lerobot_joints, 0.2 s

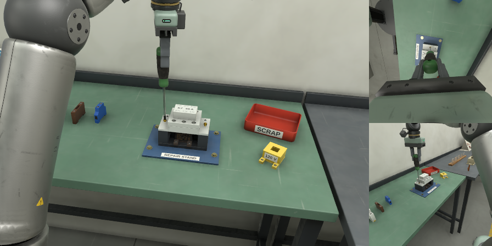R joints 11 25 -3 64 2 92 62, 576 -123 239, -1 1 -100, 97 24 0, 31. Torso joints 415. Camera -161 -262 535, 84 9 -54, 14 -99 4
{"j1.pos": 11.2, "j2.pos": 24.8, "j3.pos": -3.0, "j4.pos": 63.6, "j5.pos": 1.5, "j6.pos": 92.1, "j7.pos": 62.2, "grip.pos": 28, "t1.pos": 415.4}

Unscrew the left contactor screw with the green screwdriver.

{"j1.pos": 14.1, "j2.pos": 24.7, "j3.pos": 1.8, "j4.pos": 64.3, "j5.pos": -0.9, "j6.pos": 91.1, "j7.pos": 33.7, "grip.pos": 20, "t1.pos": 415.1}
